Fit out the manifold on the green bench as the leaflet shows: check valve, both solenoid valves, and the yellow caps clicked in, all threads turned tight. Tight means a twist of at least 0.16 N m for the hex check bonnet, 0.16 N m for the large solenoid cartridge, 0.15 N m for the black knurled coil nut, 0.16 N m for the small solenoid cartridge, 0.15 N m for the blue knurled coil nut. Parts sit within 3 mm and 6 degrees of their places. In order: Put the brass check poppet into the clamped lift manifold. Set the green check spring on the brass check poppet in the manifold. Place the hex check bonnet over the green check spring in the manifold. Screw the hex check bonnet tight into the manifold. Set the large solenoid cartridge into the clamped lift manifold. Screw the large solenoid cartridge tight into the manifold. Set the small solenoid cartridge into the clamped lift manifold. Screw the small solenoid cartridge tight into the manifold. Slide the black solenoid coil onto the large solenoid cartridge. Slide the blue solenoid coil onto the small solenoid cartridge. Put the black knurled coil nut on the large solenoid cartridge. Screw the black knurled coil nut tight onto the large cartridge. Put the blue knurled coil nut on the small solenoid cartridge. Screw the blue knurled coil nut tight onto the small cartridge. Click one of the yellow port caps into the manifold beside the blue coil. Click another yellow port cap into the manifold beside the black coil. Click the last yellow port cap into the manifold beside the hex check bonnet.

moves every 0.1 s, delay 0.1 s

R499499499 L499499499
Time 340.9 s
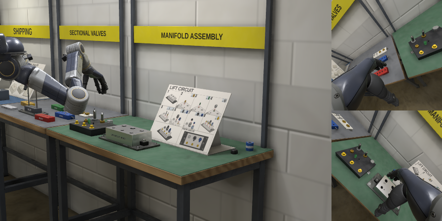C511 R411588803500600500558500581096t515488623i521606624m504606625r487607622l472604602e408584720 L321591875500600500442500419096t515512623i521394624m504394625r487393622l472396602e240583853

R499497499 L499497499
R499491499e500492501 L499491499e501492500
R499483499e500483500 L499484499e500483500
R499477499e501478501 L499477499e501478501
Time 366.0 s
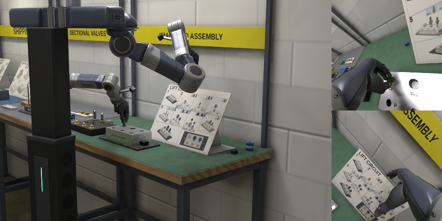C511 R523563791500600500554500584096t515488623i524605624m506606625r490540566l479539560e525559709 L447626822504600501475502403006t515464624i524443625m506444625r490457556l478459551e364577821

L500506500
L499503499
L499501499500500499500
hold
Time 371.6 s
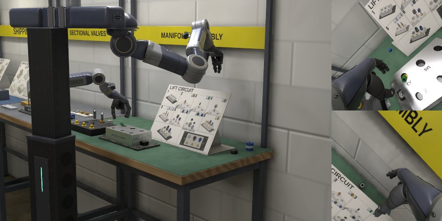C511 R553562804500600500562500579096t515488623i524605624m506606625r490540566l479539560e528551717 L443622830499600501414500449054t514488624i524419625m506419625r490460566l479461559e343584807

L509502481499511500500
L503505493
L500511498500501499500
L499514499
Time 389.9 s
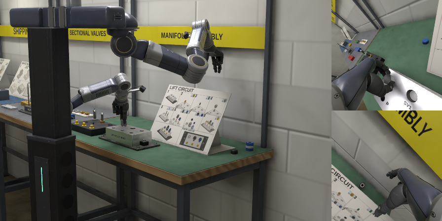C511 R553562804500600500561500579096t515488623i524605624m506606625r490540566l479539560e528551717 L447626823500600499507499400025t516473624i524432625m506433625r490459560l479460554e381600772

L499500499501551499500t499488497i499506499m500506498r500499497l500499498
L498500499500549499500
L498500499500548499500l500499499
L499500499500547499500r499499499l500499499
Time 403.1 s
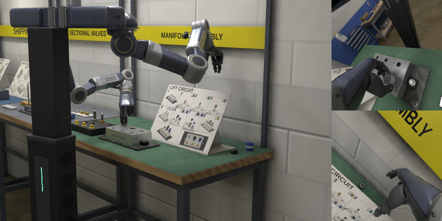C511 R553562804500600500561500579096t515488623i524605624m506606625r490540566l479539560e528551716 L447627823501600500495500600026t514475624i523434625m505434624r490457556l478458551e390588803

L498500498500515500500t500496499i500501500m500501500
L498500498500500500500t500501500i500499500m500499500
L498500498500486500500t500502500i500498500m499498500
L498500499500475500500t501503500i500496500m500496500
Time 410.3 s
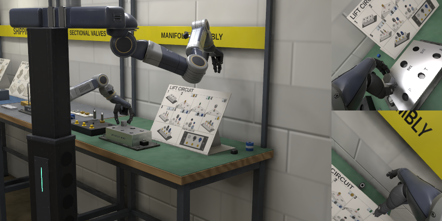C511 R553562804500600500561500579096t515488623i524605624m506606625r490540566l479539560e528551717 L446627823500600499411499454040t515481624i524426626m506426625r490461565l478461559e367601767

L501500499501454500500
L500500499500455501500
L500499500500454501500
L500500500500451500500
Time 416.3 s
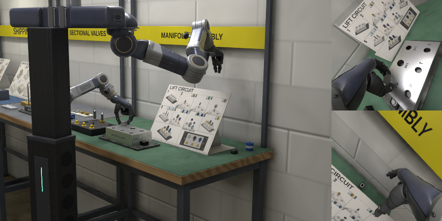C511 R554562804500600500561500579096t515488623i524605624m506606625r490540566l479539560e528551717 L447627822500600499401500483027t515474624i524433626m506432625r490460566l479461559e369601770

Lt501486496m500507498r500500497
L498499500501508500500t502478493i498512496m499511496r500500497l501499497
L498499500501520500500t502473490i498515495m499513495
L498499500500531500500t502472490i498516495m499514495r500500497
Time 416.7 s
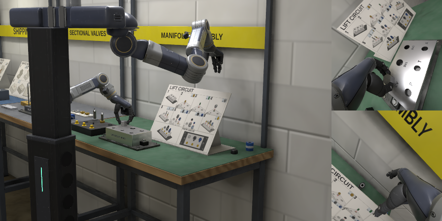C511 R554562804500600500561500579096t515488623i524605624m506606625r490540566l479539560e528551717 L447627822500600500400500492024t516472624i524433625m506433625r491460562l479461556e369601771

L498499500500539500500i498516495r500500497l500500498
L499499500500543499500t501473490l500500498
L499499500500544499500i497514496r499499497l500500498
L499499500500544500500e514485544
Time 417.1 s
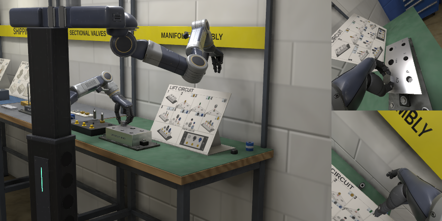C511 R553562804500600500561500579096t515488623i524605624m506606625r490540566l479539560e528551717 L447627822501600500412500548022t517471624i524435625m505434625r491460559l479460553e374599783

L499499499500544500500t498474490l500499499
L499499499499541500500
L499499499499536500500t494477491i499513496m501511496r500498499l500499499
L499499499500527500500t492478492i499512496m501509496l500499499
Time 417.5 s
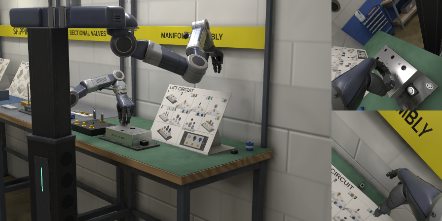C511 R553562804500600500561500579096t515488623i524605624m506606625r490540566l479539560e528551717 L447627823500600500457501590020t522470623i523435625m505435624r490459557l478459552e380592800

L499499499500518500500t490479493i499511497
L499499499500510500500t488480493m501508497r500499499
Lt487480493i499510497
L499499499t486481493i499509497
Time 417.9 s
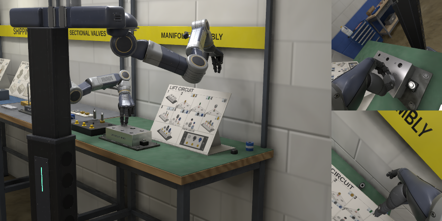C511 R553562804500600500561500579096t515488623i524605624m506606625r490540566l479539560e528551716 L447627823500600499478501598020t523470624i524436625m505435624r490457556l478458551e384588806

Lt486482493m501507497
Lt486483494i499507498
hold
Lt493484495
Lt494493498i500503499m501503499
Lt501500500i500499500m500499500
Lt500502500i500498500m500498500
Lt499503500i500497500m500497500
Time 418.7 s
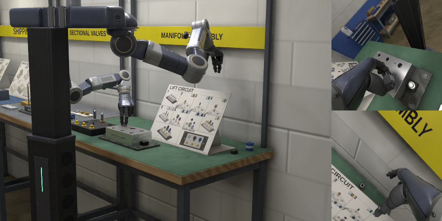C511 R553562804500600500561500579096t515488623i524605624m506606625r490540566l479539560e528551717 L446627823500600499478501598022t523472624i524435625m505433625r490457556l478458551e384588806

Lt498504500i500496500m500496500
Lt496506500i500494500m500495500r500501502l500501501
Lt494506500r500502506l501502505
Lt495504500m501498500r500501505l500501504
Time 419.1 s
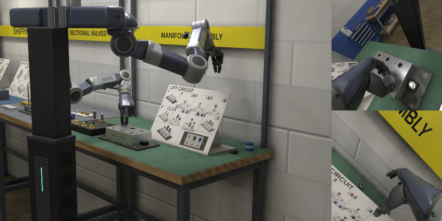C511 R554562804500600500562500579096t515488623i524605624m506606625r490540566l479539560e528551716 L447627823500600499479501598033t520477624i524430625m505429625r490458557l478459551e384588806

Lt496501501i500498501m501499501r500501503l500501503
Lr500502503l500500502
L498495499r500502504
L498487499t499500500l501500502
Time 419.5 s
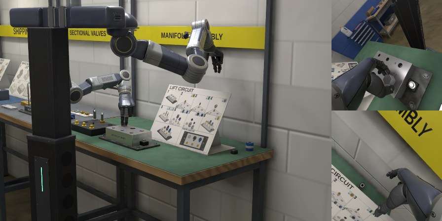C511 R553562804500600500561500579096t515488623i524605624m506606625r490540566l479539560e528551716 L447627823500600499479501598037t516479625i524427626m506427626r490460562l478460556e384588806

L498475501500499500500
L497463504500496500500r500499501l500500502e496491516
L490466513500486500500t500502500i500498500m500498500r500499501l500500502e482491519
L481479524500474500500r500499501e469495514
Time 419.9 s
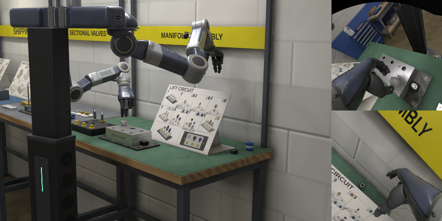C511 R554562804500600500561500579096t515488623i524605624m506606625r490540566l479539560e528551717 L446615824500600500474500596037t515480625i524427626m506427626r490460565l478460558e384586809

L475491532500465500500e467503502
L472498536499460500500e472509491
L472500537499458500500
L473500538500458500500
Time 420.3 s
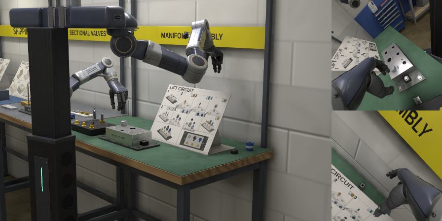C511 R553562804500600500561500579096t515488623i524605624m506606625r490540566l479539560e528551717 L435611838500600499427501569041t515481625i524425626m506425626r490460566l478460559e371587810

L473500538501458500500
L473500538501458500500
L473500538500459500500
L472500538500459500500
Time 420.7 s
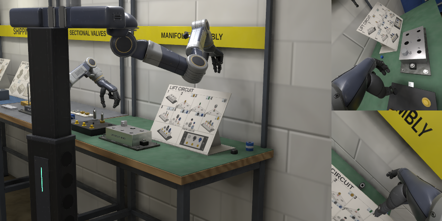C511 R553562804500600500562500579096t515488623i524605624m506606625r490540566l479539560e528551717 L424612855501600499401501512041t515481625i524425626m506425626r490460566l478460559e364592802

L472501538500458501500
L473503537500458501500
L474506537501458501500
L474509537501458501500
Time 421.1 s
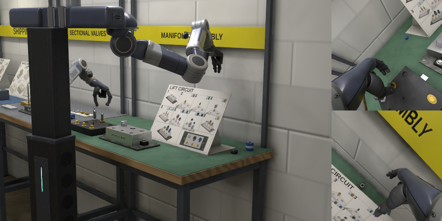C511 R553562804500600500561500579096t515488623i524605624m506606625r490540566l479539560e528551717 L412613872501600499413500450041t515481625i524425626m506425626r490460566l478460559e363594798

L474510537501459501500
L475510536501460501500
L481508528501469501500
L488505517501481500500
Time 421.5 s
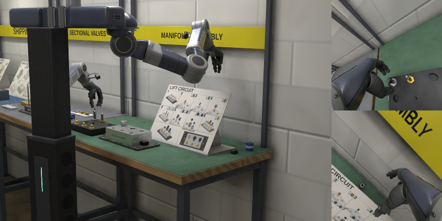C511 R553562804500600500561500579096t515488623i524605624m506606625r490540566l479539560e528551717 L401617888501600499457500410041t515481625i524425626m506425626r490460566l478460559e365594797

L494502508501491500500
hold
L500499499500499501500
hold
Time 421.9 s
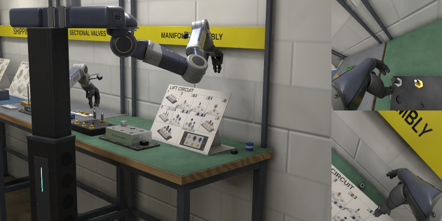C511 R553562804500600500561500579096t515488623i524605624m506606625r490540566l479539560e528551717 L398618891501600500469500405041t515481625i524425626m506425626r490460566l478460559e366594798

hold
hold
L499500499
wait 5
L500499499
hold
hold
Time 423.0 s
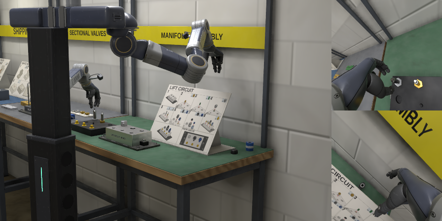C511 R553562804500600500561500579096t515488623i524605624m506606625r490540566l479539560e528551717 L399618891500600500469500405041t515481625i524425626m506425626r490460566l478460559e366594798

L501504500
L502510501
L501520500
L500527500e497503494
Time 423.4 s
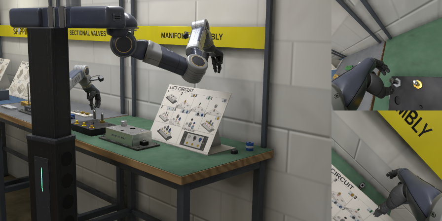C511 R553562804500600500561500579096t515488623i524605624m506606625r490540566l479539560e528551717 L399621892500600500469500405041t515481625i524425626m506425626r490460566l478460559e366594798

L500531499
L499531499501499500500t500494500i500506500m500505500
L499523499i500507500m500511500
L499513499t500494500i500507500m500506500
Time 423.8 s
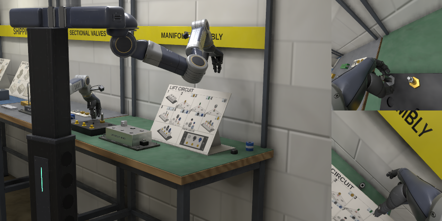C511 R553562804500600500561500579096t515488623i524605624m506606625r490540566l479539560e528551717 L400635892500600500470500405036t515479625i524428626m506428626r490460566l478460559e366595795

L499505499t500495500i500507500m500506500
Lt500496499i499503499m500503499
Lt501489497i499506498m500507497r500500498l501500499
Lt502481494i498509497m499510496r500500497l501500497
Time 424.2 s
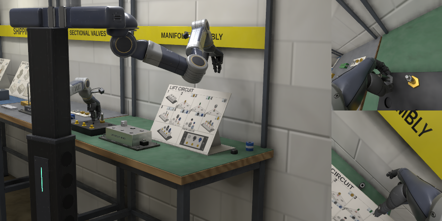C511 R553562804500600500561500579096t515488623i524605624m506606625r490540566l479539560e528551717 L400636892500600500470500405028t515476625i524433626m506433626r490460566l478460559e366596794

Lt502478494i499510497m499511496
Lt502478494i499511497m499511496r500500497
L499498499r500500497l500500498
L499492499l500500498
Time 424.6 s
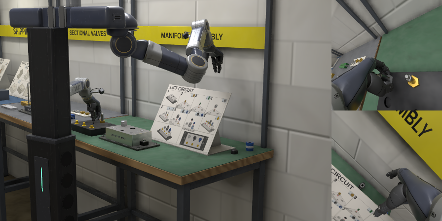C511 R553562804500600500561500579096t515488623i524605624m506606625r490540566l479539560e528551717 L400637892500600500470500405025t515474624i524434625m506433625r490460562l479460556e366596794

L499482500r500500497l500500498
L499467500m500511496l500499498
L501455497t501479494r500499497l500499498
L508450487500496500500
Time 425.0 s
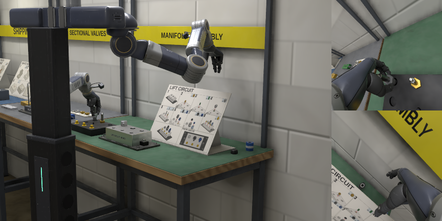C511 R553562804500600500561500579096t515488623i524605624m506606625r490540566l479539560e528551717 L399627892500600500470500405025t515474624i524434625m506434625r490460559l479460553e366595795

L517449476500491500500l500499498
L526450463499487500500r499499498
L532451454499484500500
L535457450499483500500
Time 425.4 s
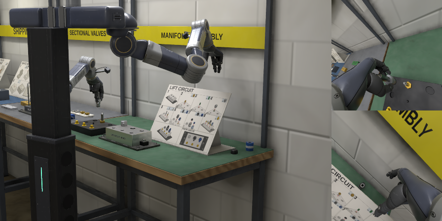C511 R553562804500600500561500579096t515488623i524605624m506606625r490540566l479539560e528551717 L408605880500600500485500401025t515474624i524434625m506434625r490459557l478459551e369595796

L535466450500483500500r500498499
L534480450500482500500e519495506
L533492452499483500500
L526498462499487500500
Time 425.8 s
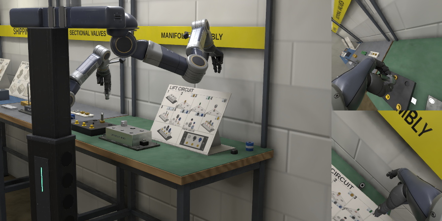C511 R554562804500600500562500579096t515488623i524605624m506606625r490540566l479539560e528551717 L423594859501600501511501401025t515474624i524434625m506434625r490457556l478458551e376594798

L518499473499490501500
L514499479499492500500e516498498
L514499480500493500500e525502483
L514500478500493500500e533504468
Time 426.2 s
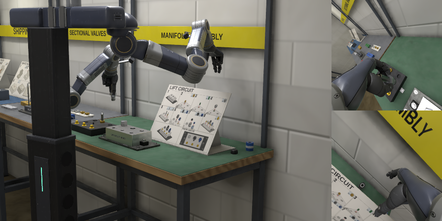C511 R553562804500600500561500579096t515488623i524605624m506606625r490540566l479539560e528551717 L432593847501600500525500403025t515474624i524434625m506434625r490457556l478458551e383593797

L516503474500492500500e534502462
L518505472500491500500e531499461
L519506471500490500500e528496463
L523517465499488500500e522496463
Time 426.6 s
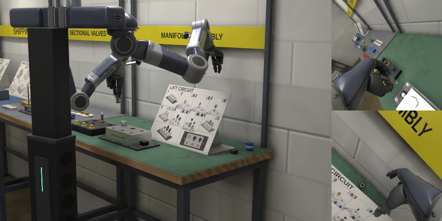C511 R554562804500600500562500579096t515488623i524605624m506606625r490540566l479539560e528551717 L440595836501600500538500407025t515474624i524434625m506434625r490457556l478458551e397594782

L529533457499485500500e515496463
L532542452500483500500e512495467
L532543452500484500500e513492472
L524534463500487500500e514491477
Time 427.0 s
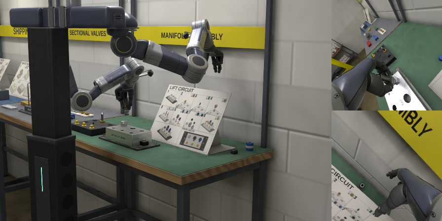C511 R554562804500600500561500579096t515488623i524605624m506606625r490540566l479539560e528551717 L453610818500600500558500419025t515474624i524434625m506434625r490457556l478458551e404592766

L515521477500492500500e512492482
L506509489499496500500e508495490
L500502497e503497496
L498499500500500499500
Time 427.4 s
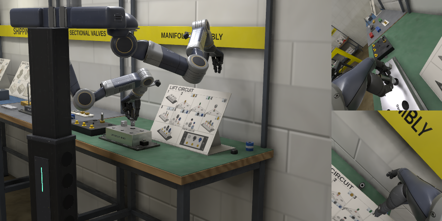C511 R554562804500600500561500579096t515488623i524605624m506606625r490540566l479539560e528551717 L459619809499600500567501425025t515474624i524434625m506434625r490457556l478458551e408590758

hold
hold
hold
hold
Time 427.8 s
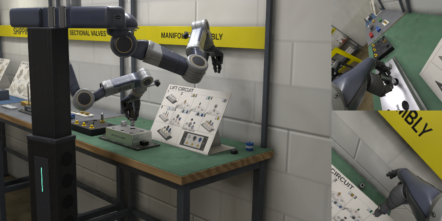C511 R553562804500600500561500579096t515488623i524605624m506606625r490540566l479539560e528551717 L459619809500600500566500425025t515474624i524434625m506434625r490457556l478458551e408589758

hold
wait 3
L498499500
L498500501500499500500e503498497
L498503501e503497495
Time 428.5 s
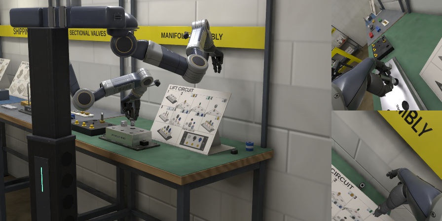C511 R554562804500600500561500579096t515488623i524605624m506606625r490540566l479539560e528551717 L459619809500600500567500425025t515474624i524434625m506434625r490457556l478458551e408589758

L498506500e502498496
L498510500e499500498
L498513499
L498514499
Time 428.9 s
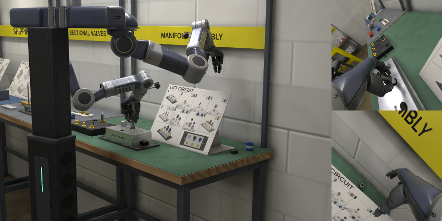C511 R554562804500600500561500579096t515488623i524605624m506606625r490540566l479539560e528551717 L459623810500600500567500426025t515474624i524434625m506434625r490457556l478458551e408589756

L499512500
L499508500
L498504500
L498501499
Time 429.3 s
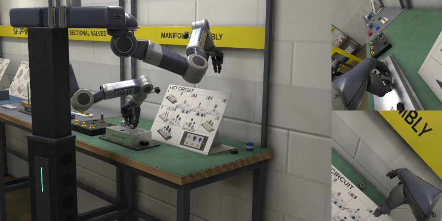C511 R554562804500600500561500579096t515488623i524605624m506606625r490540566l479539560e528551717 L459628810500600500567500426025t515474624i524434625m506433625r490457556l478458551e407590756

hold
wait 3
L499501499500512500500t500489497i499506498m500506498
L499501499500525500500t500501500i500501500m500501500
L499501499499537499500t500499500i500501500
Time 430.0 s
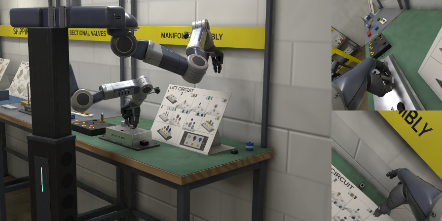C511 R554562804500600500561500579096t515488623i524605624m506606625r490540566l479539560e528551717 L459628810500600500562500421026t515474624i524433625m506433625r490457556l478458551e405591756

L499501499499547499500t500499500i500501500m500501500
L499500499500551500500t499495499i499502499m500502499r500503510l501502508
L498499499501551500500t499491498i499504499m500504498r500503508l501502506
L498499499501552499500m500505498r500501503l500501502
